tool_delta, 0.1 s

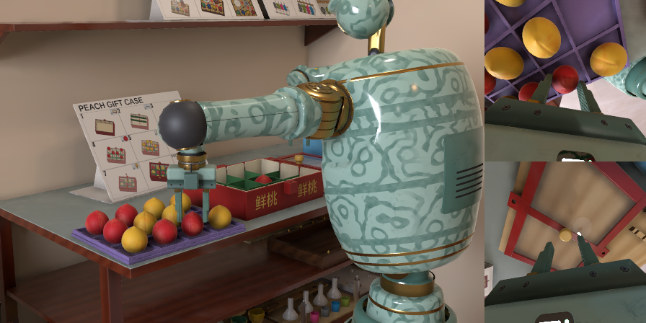R 190 425 2141, 0 100 0, 100 0 -2, 46. L -115 470 1470, -1 100 0, 100 1 1, 48. Base. Camera 523, 0 22 97, 100 0 0

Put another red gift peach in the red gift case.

R500500500 L499500492500500500498 B500500500
